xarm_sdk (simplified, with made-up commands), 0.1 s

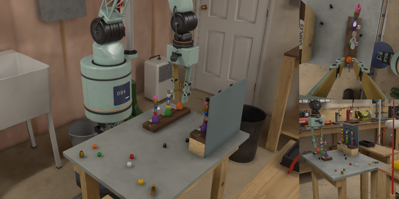R 560 -16 94, 0 0 -100, -100 -1 0, 38. Camera 1332 -1043 682, -62 66 -43, 73 69 1
arm.set_servo_cartesian([560.5, -16.5, 93.7, -179.9, -0.1, -89.7])
arm.set_gripper_position(183)

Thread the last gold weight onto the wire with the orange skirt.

arm.set_servo_cartesian([560.2, -17.5, 138.6, -180.0, 0.0, -89.7])
